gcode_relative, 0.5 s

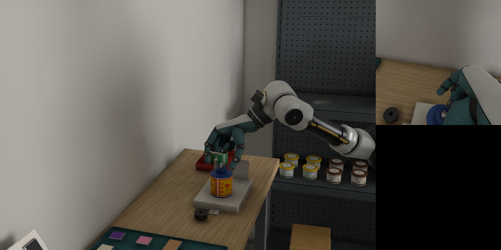R 550 -338 120, 37 29 -88, 71 -70 7, 35, tips 15 12 124, 15 81 125, 7 43 74, -10 42 64, -21 39 59. Base. Camera 861 738 589, -20 -93 -31, -98 21 -2

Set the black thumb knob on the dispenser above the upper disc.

G91 G1 X37.9 Y37.3 Z-19.7 A-9.0 B8.0 C14.3 S35.3
M100 (ring) 0.0 -1.2 0.8
